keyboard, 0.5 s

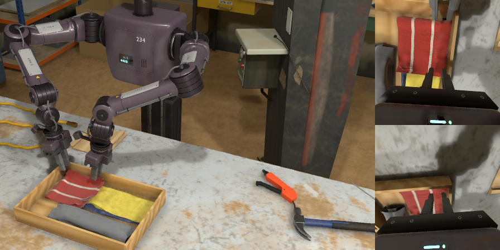R -417 1043 1381, 21 97 -9, 37 0 93, 20. L -294 1044 1333, -17 98 6, 37 0 93, 20. Base. Camera 1114, 2 53 85, 100 -3 0

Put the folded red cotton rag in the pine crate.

R> d2 r58 s3 j4 z40 L> d30 r58 s14 k3 l2 z40
